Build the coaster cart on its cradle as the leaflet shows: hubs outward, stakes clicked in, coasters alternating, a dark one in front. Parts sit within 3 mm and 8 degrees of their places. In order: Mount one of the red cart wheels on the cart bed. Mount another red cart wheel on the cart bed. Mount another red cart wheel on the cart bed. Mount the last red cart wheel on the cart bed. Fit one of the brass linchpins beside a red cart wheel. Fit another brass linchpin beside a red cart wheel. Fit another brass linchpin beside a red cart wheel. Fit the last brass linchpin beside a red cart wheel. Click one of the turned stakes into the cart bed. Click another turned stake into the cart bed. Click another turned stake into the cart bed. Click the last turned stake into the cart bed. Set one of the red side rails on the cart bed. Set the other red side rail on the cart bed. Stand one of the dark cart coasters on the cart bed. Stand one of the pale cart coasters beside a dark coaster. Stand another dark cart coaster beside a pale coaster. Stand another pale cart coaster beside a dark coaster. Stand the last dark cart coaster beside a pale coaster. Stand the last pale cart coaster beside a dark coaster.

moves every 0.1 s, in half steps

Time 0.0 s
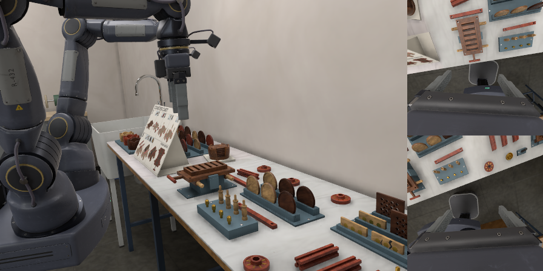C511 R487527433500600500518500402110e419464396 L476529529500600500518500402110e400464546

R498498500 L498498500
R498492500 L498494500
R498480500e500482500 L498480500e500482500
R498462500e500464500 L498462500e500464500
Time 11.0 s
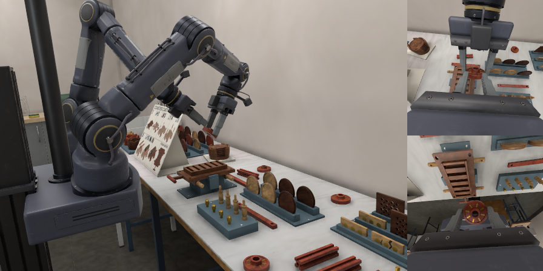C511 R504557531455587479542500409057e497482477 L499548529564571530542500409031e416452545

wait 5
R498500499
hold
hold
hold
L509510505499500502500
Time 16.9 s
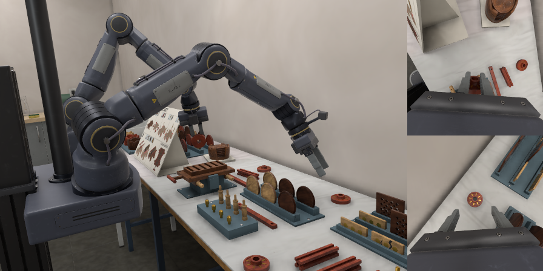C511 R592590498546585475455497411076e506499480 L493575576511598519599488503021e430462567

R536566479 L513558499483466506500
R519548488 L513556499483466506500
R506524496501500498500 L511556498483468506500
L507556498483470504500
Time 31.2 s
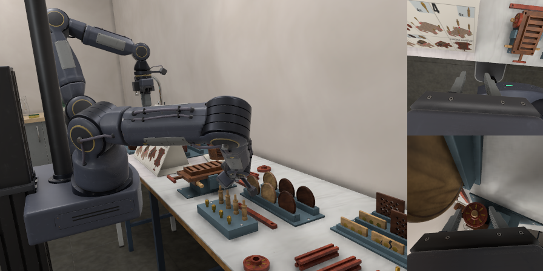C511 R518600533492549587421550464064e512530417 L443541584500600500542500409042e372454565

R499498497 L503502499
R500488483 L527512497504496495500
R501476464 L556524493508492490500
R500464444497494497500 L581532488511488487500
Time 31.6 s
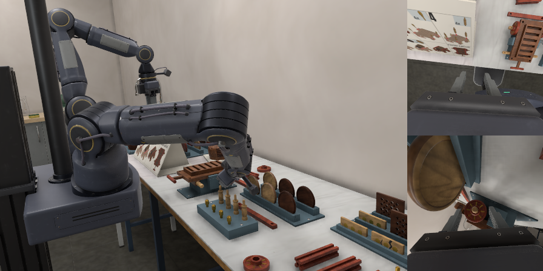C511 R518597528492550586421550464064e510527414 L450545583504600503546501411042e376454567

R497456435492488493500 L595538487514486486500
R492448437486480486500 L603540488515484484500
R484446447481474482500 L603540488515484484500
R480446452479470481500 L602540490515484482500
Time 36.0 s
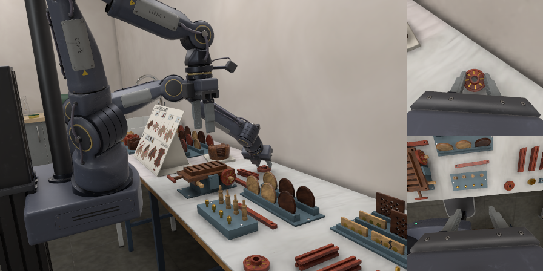C511 R500541461500600500541500409064e434451431 L558606583535571561587500451042e474518550

hold
L497498501
hold
hold
L497498501500500500460
L497498501500500500460
L498498499500500500460
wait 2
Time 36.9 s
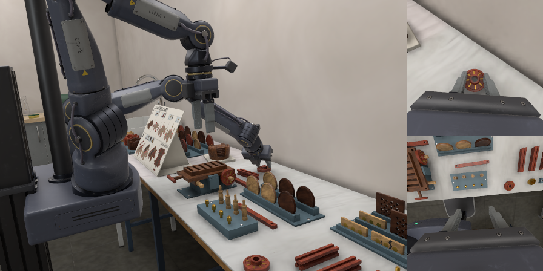C511 R500541461500600500541500409064e434451431 L558606583535571561587500451031e474518550

L497498501500500500469
hold
hold
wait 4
R498506493505510504478 L498472499e496484509
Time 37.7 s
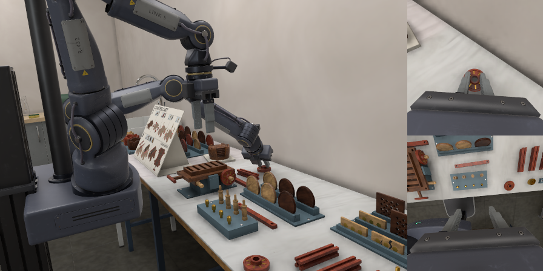C511 R500541461500600500541500409064e434451431 L558606583535571561587500451022e474518550

R499512485509520505500 L494446500496498499500
R500518477512530507500 L476430495484494498500
R498520476514534509500 L452434491471490498500
R499522474515536510500 L432444487463486497500
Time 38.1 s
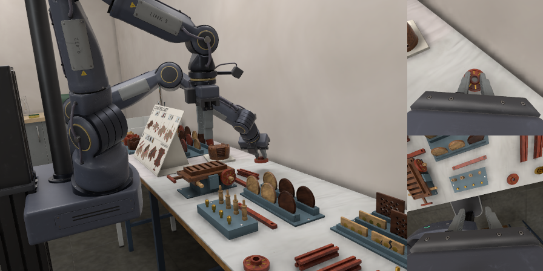C511 R500545457495600508524509403042e436451431 L554595582534576555589494454022e470505555

R499522474515536510500 L419454482461486496500
R499522474515536510500 L413462480460488498500
R502522473515536510500 L409460481460488498500
R503520475515536510500 L411462481462486498500e429434563
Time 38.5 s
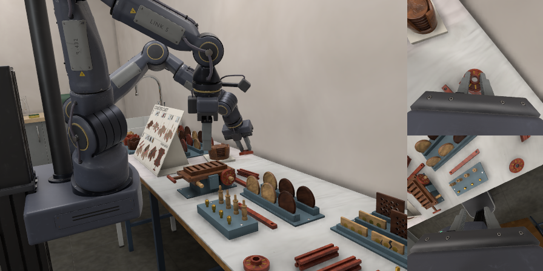C511 R501550452492597521497521402042e439451430 L537586578532588536592481465022e458486566

R503520475515536510500 L411462481462486498500
R502520473515536510500 L409464481460486498500
R502520473514536509500 L407468480461488496500
R502520473514536509500 L407472480461488496500
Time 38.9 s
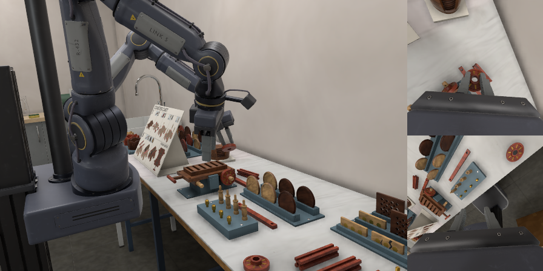C511 R502554446492594534471530409042e444452428 L520579574532594515594471480022e441474577

R504522474515536510500 L405476479460488498500
R505522474516536508500 L405482479460486498500
R505520474516536508500 L406488477460486498500
R504520474515536510500 L406494477460488498500e411496554
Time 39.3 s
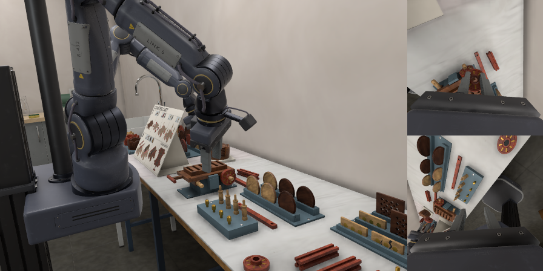C511 R503559441496589546447537424042e448454424 L501575570534594492594466498022e423468587

R504520474515536510500 L405498479461488496500e409506553
R504522472515536510500 L403500480461488496500e406510552
R506520472514536509500 L405502479461488496500e407518548
R506520472514536509500 L409512481460488498500e413532555
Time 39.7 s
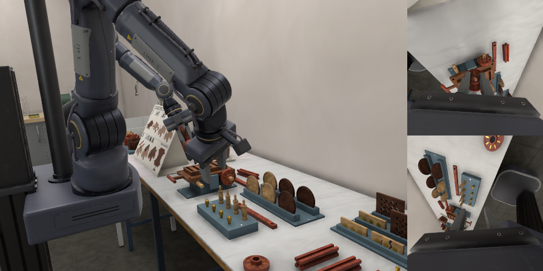C511 R504563435502583556427540444042e453457419 L482575566538588471593465515022e404470597

R506520472515536510500 L417528482460488498500e420552564
R506520472515534510500 L445550486463488497500e449584579
R507522471515536510500e511522466 L474574490463488497500
R506520472515536510500 L497582497465488497500
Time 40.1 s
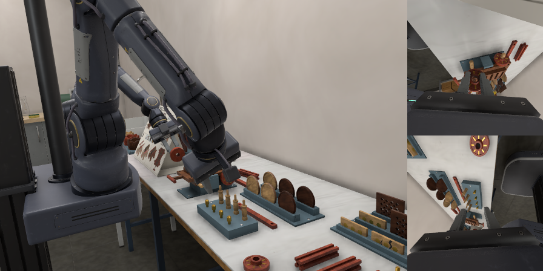C511 R506568429512577563413538469042e456461413 L470584563543576451590470532022e392486612

R507520471515536510500 L504582500469488497500
R507520471515536510500 L507568503484492498500
R508522469515536510500 L506554502494498500500
R508522469515536510500 L502530501
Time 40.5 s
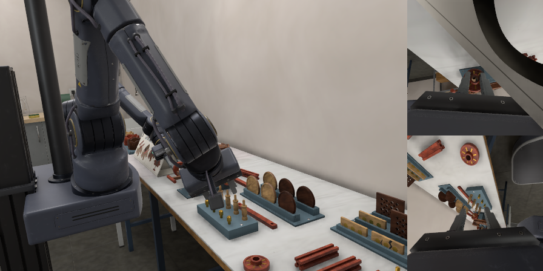C511 R507571424521572566406534494042e458465406 L471598563547568443588474541022e392507623

R508520469514536509500
R506522468514536509500
R508522469515536510500 L498498499
R509524471515536510500
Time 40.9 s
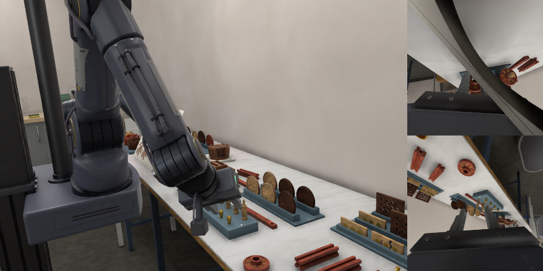C511 R510577417535566567406525525042e459470401 L472600563546568443588474540022e393508623

R508524473515536510500
R510528474515536510500
R512528475515536510500
R512530479515536510500
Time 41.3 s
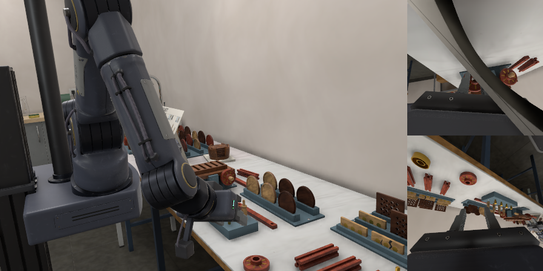C511 R512582412547562563414514550042e460475395 L472600563546568443588474540022e393508623

R511532483515538510500
R511534487515538510500
R514536490514532509500e498530471
R519548501509522505500
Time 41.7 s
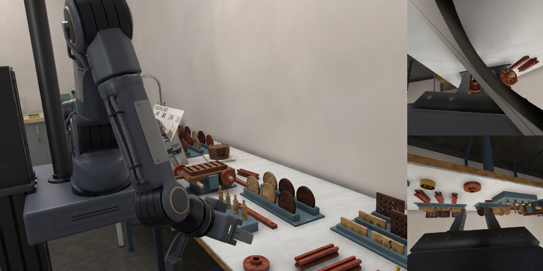C511 R515590409558559557429502571042e461481390 L472600563546568443588474540022e393508623

R520554510
R513538511500502500500
hold
R498500499
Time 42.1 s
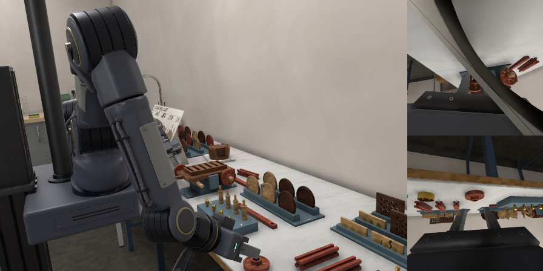C511 R518597410560559555432500574042e463488386 L472600563546568443588474540022e393508623

hold
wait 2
R497498501
hold
L499498497
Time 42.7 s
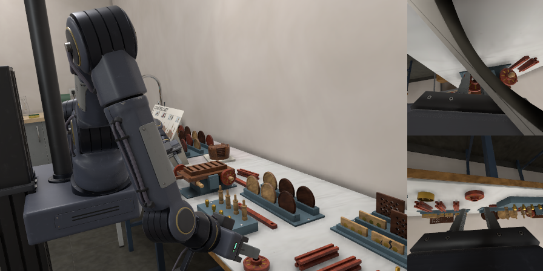C511 R518597410560559555432500574042e463488386 L472600563546568443588474540022e393508623

L500496496498500499500
L501498492
L502498490
L504498489
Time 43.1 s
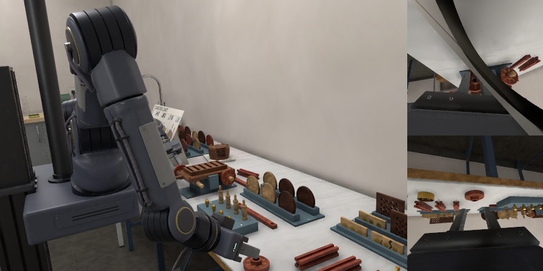C511 R518597410560559555432500574042e463488386 L472600562546568443588474541022e394508623

L506498485
L508500479
L509500476
L511498472
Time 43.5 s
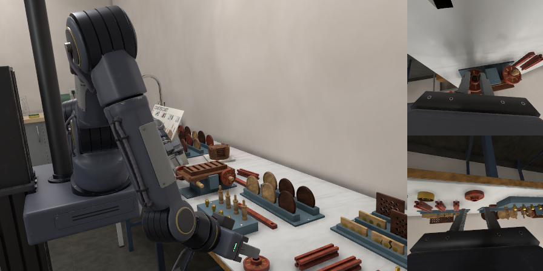C511 R518597410560559555432500574042e463488386 L474600558546568443588474540022e398508623

L510498474
L508498479
L506498485
L501498492
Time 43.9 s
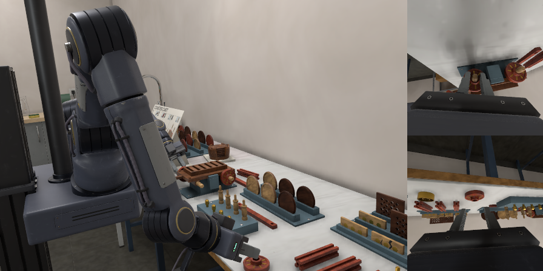C511 R518597410560559555432500574042e463488386 L476600553546568443588474541022e403508622

hold
hold
hold
L499500497498502499510
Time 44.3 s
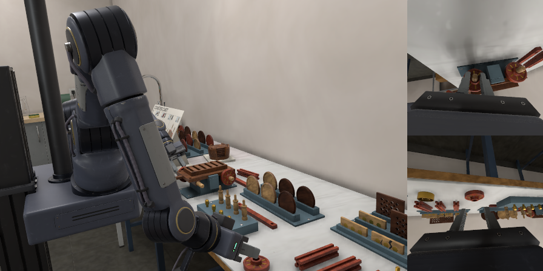C511 R518597410560559555432500574042e463488386 L476600553546568443588474541022e403508622

L499500497498502499508
hold
hold
hold
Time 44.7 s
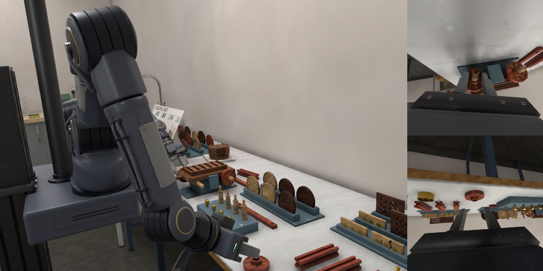C511 R518597410560559555432500574042e463488386 L476600553546567442588475540030e403508622

hold
L496496500
L490482505
L483464511503500499500
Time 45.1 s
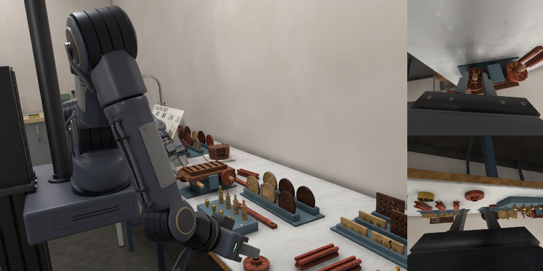C511 R518597410560559555432500574042e463488386 L476599553546567442588475540030e402507622

L475446516504506500500
L470436517509514499500
L468440518515524499500
L470450518520530499500
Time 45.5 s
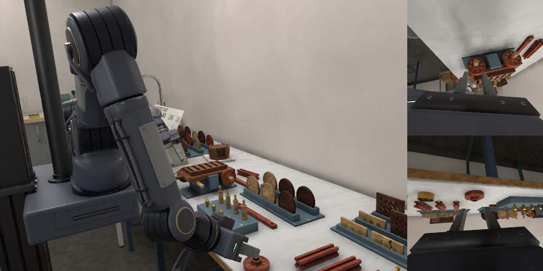C511 R518597410560559555432500574042e463488386 L470587557541571443591472530030e394493617

L473456522522534498500e480442467
L472456524522534498500e479448466
L472458524522534500500e481452465
L472458524522534500500e484454464
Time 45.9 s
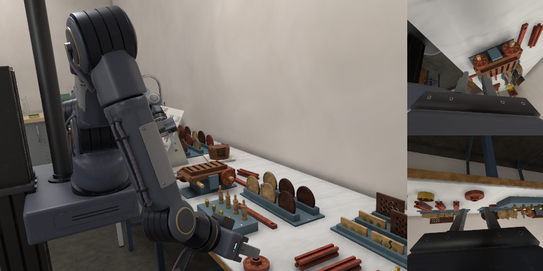C511 R518597410560559555432500574042e463488386 L465578561528579446595468503030e390482610

L472458524522534500500e482456463
L471458525524534498500e481458461
L472458524524534498500
L472456524522536498500
